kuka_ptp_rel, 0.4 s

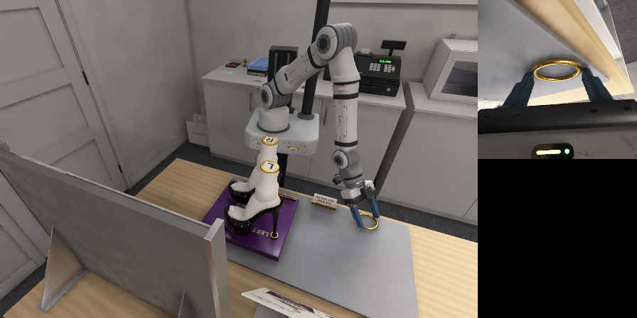R joints -42 42 120 -5 -23 2, 496 400 24, 46 46 -76, -71 71 0, 71. Torso joints 594. Base. Camera 1154 132 702, -77 -22 -59, -26 96 -2

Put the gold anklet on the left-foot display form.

PTP_REL {A1 0.02, A2 -0.92, A3 0.18, A4 -0.21, A5 0.75, A6 0.21}
GRIP(60.4)
